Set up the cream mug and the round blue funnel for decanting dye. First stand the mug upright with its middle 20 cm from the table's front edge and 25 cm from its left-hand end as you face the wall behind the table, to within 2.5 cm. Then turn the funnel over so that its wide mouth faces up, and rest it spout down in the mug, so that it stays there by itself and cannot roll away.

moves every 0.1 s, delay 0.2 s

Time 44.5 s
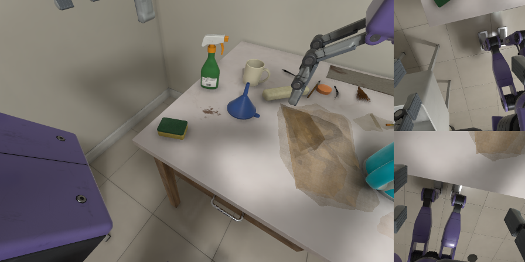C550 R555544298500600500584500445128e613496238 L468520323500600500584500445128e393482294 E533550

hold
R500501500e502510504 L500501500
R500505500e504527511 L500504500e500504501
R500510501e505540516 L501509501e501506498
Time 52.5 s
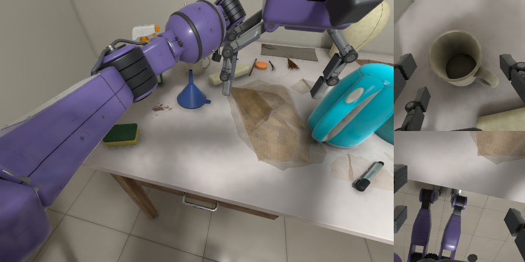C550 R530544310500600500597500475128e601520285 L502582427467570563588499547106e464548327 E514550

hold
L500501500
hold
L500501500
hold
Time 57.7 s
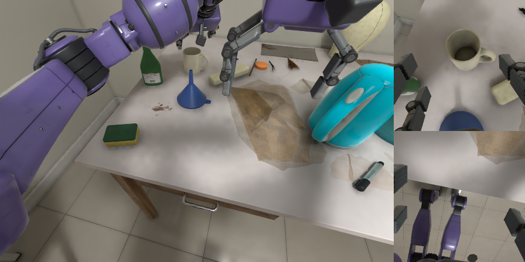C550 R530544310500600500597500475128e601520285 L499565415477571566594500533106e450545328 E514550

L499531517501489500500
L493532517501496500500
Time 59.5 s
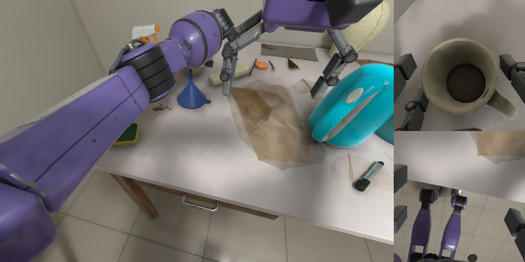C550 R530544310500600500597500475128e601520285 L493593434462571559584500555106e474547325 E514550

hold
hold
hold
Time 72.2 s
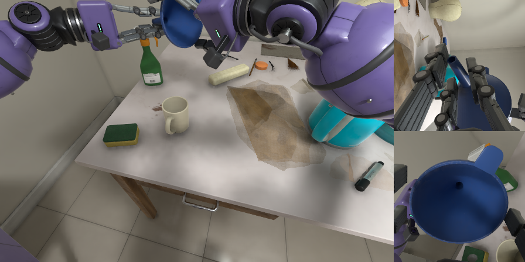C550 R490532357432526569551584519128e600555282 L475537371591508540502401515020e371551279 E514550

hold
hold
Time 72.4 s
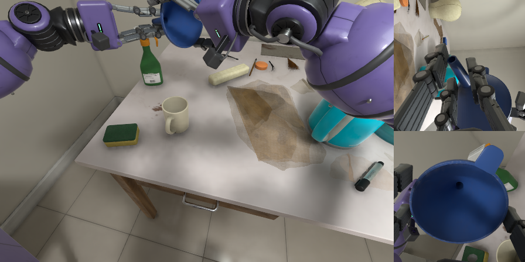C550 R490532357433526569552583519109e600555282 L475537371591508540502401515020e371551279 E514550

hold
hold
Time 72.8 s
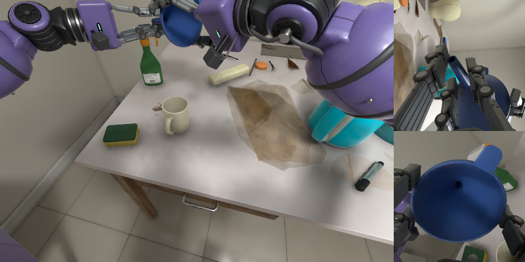C550 R490532357433526569552583519105e600555282 L475537371591507540502401515020e371551279 E514550

hold
hold
hold
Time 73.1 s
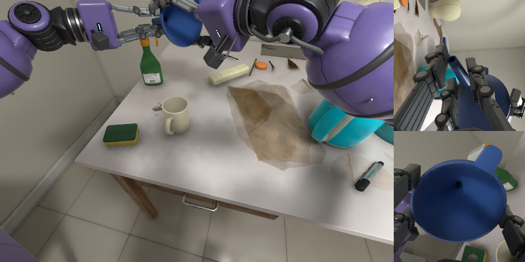C550 R490532357433526569552583519105e600555282 L475537371591507540501401515019e371551279 E514550

hold
L500500500500500500534
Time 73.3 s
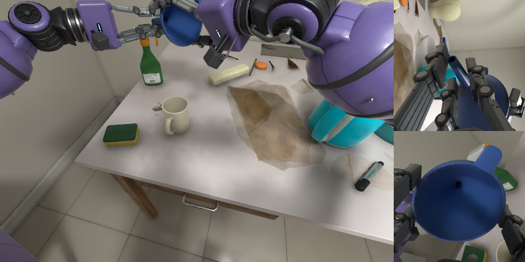C550 R491532357433526569552584519103e600555282 L475537371591507540501401515019e371551279 E514550

hold
R499500501501500500505
hold
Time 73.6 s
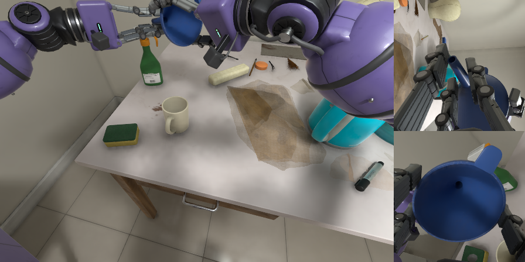C550 R490532357433526569552583519103e600555283 L475537371591507540501401515019e371551279 E514550

R500500500500500500500 L501501500
hold
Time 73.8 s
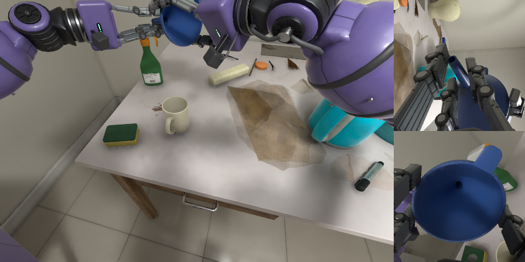C550 R490532357433526569552583520103e600555283 L475537371591507540501401515026e371551279 E514550

R500500500 L500500500
hold
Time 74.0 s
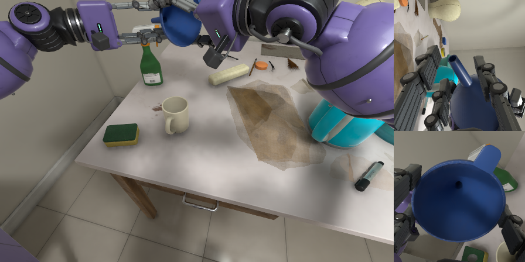C550 R490532357433526569552583519104e600555283 L475538371591507540501401515054e371551279 E514550

R502500497 L495499498
R506499493499500499500 L486499494
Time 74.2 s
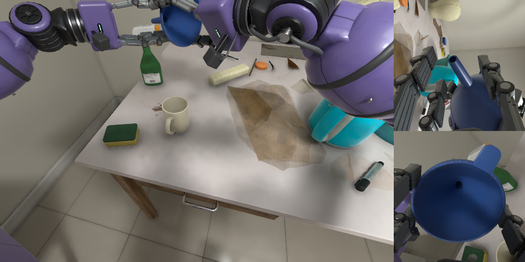C550 R490532357433526569552583519104e600555283 L475538371591507540501401515053e371551279 E514550

R506500490494500495500 L473498489
R503504490488500489500 L460497486
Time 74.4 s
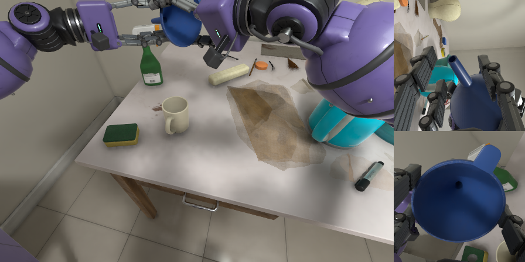C550 R491532356433526569552583519104e601554281 L474537371591507540501401515053e370552277 E514550

R497509492484500484500 L451497487500500500500
R494513494481500481500 L447498491
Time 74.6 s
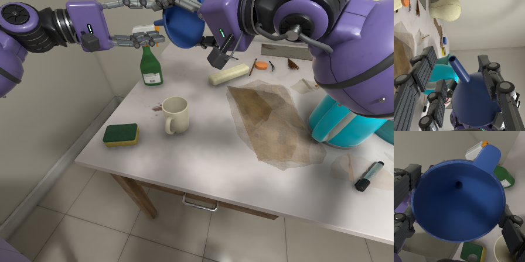C550 R492532354434533567556582514104e601548283 L467537368591507540502401515053e367554271 E514550

R492514495480500480500 L454498494e495509481
R492513495480500480500 L466498496
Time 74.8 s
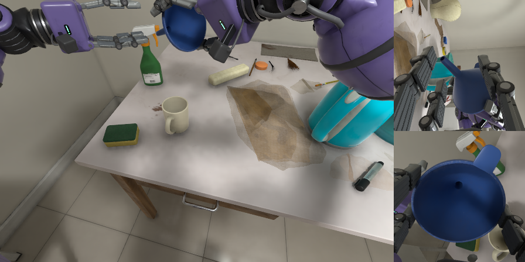C550 R491535352439550562566575504104e598540288 L456536365591507541502401515053e366557266 E514550

R492513495480500480500 L480499497
R492514495480500480500 L492500499
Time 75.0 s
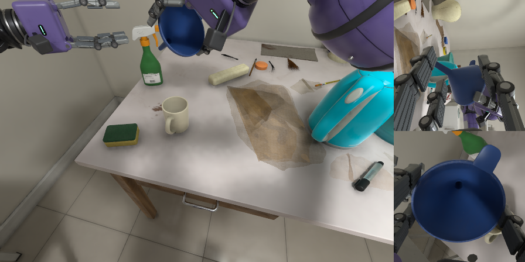C550 R490538351448567553577564494104e591532293 L446536364591507541501401515053e365558262 E514550

R491513496480500481500
R492513496480500481500
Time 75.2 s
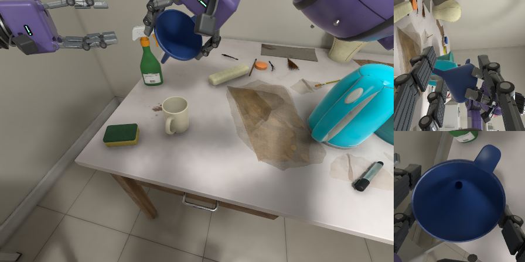C550 R488541350459581541585550485104e582525297 L443536364591507540501401515053e365559262 E514550

R492513495480500481500 L500499500
R492514495481500481500e450478509
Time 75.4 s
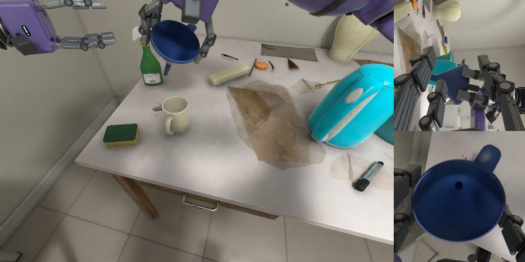C550 R486544349472592528591535479104e571520301 L443536364591507540501401515053e365559262 E514550

R493520496485500484500e458478505 L499500500
R496530498491501489500e476490502
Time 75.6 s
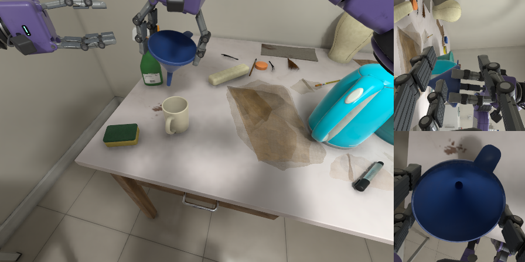C550 R484547348485598512595517475104e560515303 L443536364591507540501401515053e365559262 E514550

R499540499496501494500e492507502
R500549499498500498500e502521503 L501500500
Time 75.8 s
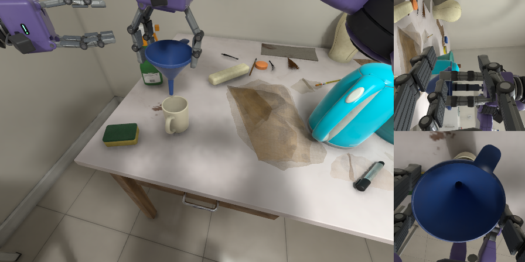C550 R483552347497600502596503474104e554512304 L443536364591507540501401515053e365558262 E514550

R500548500
R500541500
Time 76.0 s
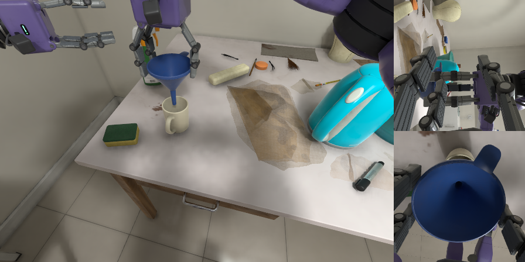C550 R483561347501600499596499473104e554516304 L443535364591507540501401515053e365558262 E514550

R500529500
R500517500
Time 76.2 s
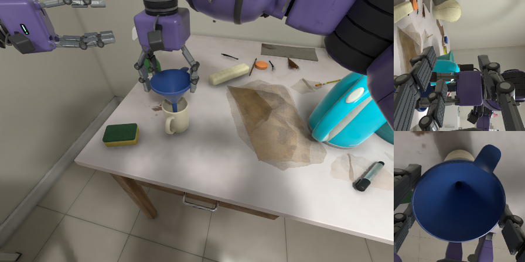C550 R483572347501600499596499473104e555521305 L443535364591507540501401515053e365558262 E514550

R500508500
hold
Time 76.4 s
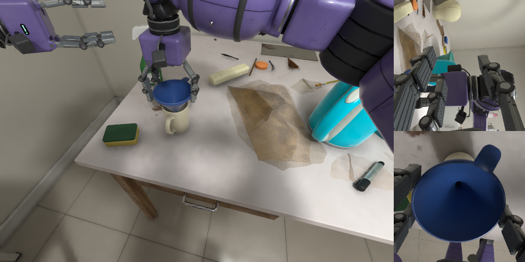C550 R483577347500600499596499473104e555523305 L443535364591507540501401515053e365558262 E514550

hold
hold
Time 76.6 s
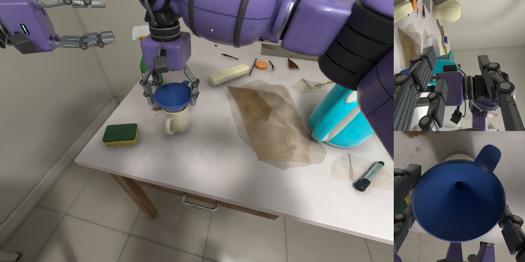C550 R483578347500600499596500473104e555524305 L443535364591507540501401515053e365558262 E514550

R500500500500500500524
hold
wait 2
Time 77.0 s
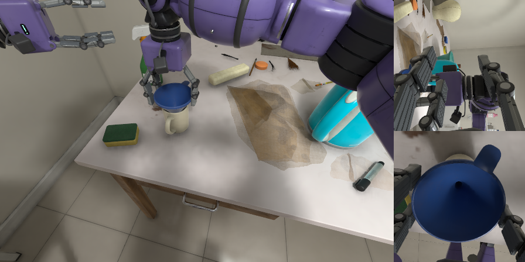C550 R483578347500600499596500473104e555524305 L443535364591507540501401515053e365558262 E514550

hold
hold
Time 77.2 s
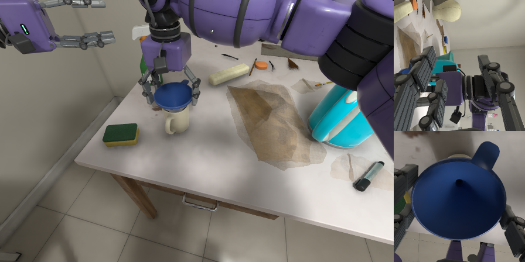C550 R483578347500600499596500473124e555524305 L443535364591507540501401515053e365558262 E514550

R500495500
R500487500
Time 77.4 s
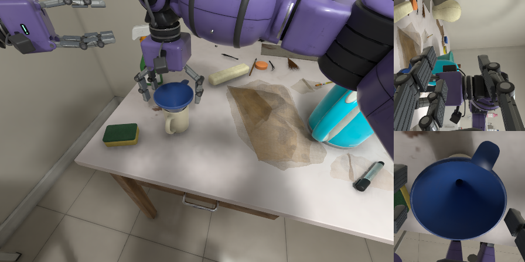C550 R483578347500600499596500473128e555524305 L443535364591507540501401515053e365558262 E514550

R501475499
R504464497
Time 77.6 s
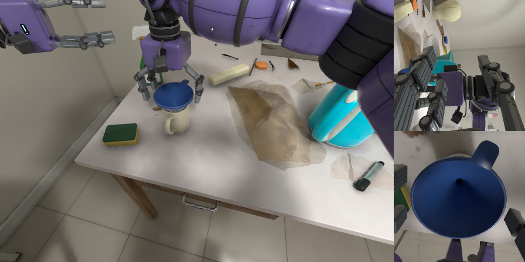C550 R483576347500600499596500473128e555522305 L443535364591507540501401515053e365558262 E514550

R508457493
R512457489
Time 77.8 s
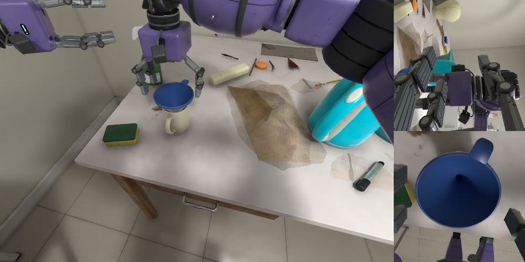C550 R484568346500600499596500473128e556518304 L443535364591507540501401515053e365558262 E514550

R513464489e512477494
R510474491e509476493
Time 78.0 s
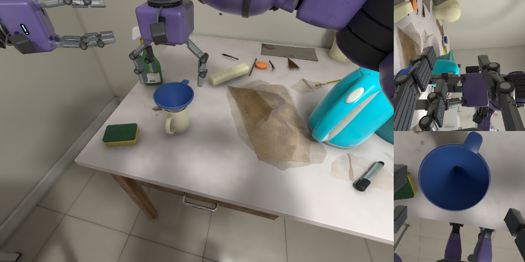C550 R486559344500600500596500473128e558513303 L443535364591507540501401515053e365558262 E514550

R506485495e506480494
R502493498e502490497
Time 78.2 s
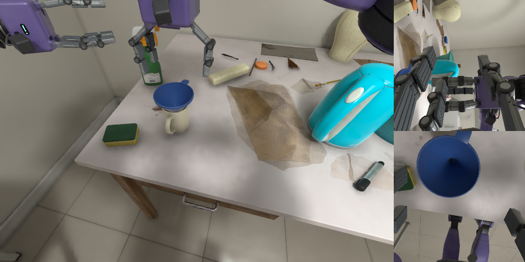C550 R488553342500600500596500473128e560508302 L443535364591507540501401515053e365558262 E514550

Re499499500
hold
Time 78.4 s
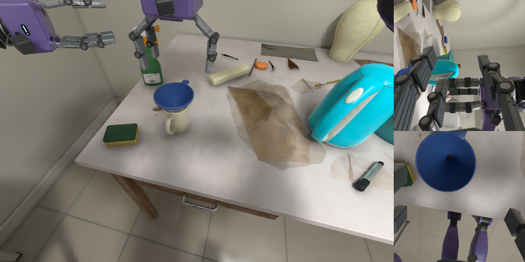C550 R489551342500600500596500473128e561506301 L443536364591507540501401515053e365558262 E514550

hold
hold
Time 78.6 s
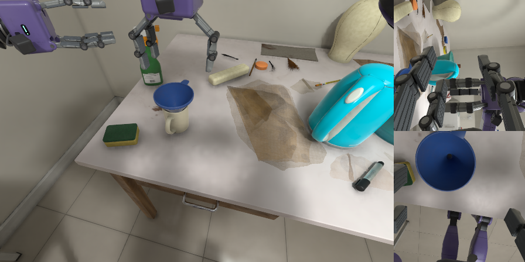C550 R489551341500600499596500473128e561506301 L443535364591507540501401515053e365558262 E514550

hold
hold
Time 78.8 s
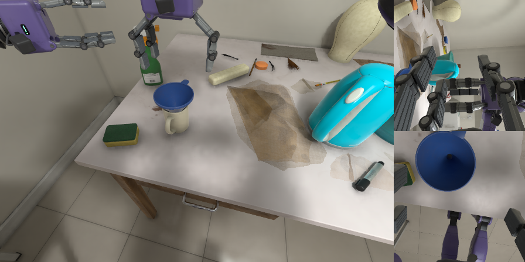C550 R489551341500600499596500473128e561506301 L443535364591507540501401515053e365558262 E514550

hold
hold
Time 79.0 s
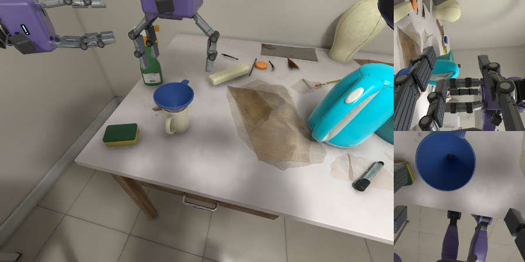C550 R489551341500600499596500473128e561506301 L443535364591507540501401515053e365558262 E514550

hold
hold
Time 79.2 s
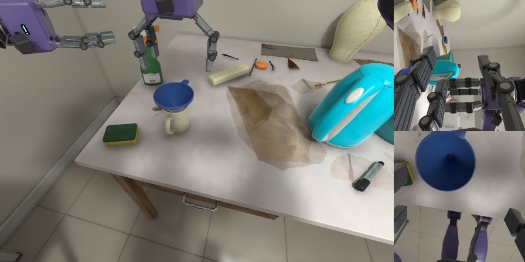C550 R489551341500600499596500473128e561506301 L443535364591507540501401515053e365558262 E514550

hold
hold
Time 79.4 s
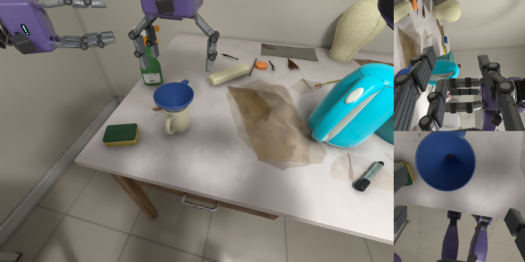C550 R489551341500600499596500473128e561506301 L443535364591507540501401515053e365558262 E514550

done
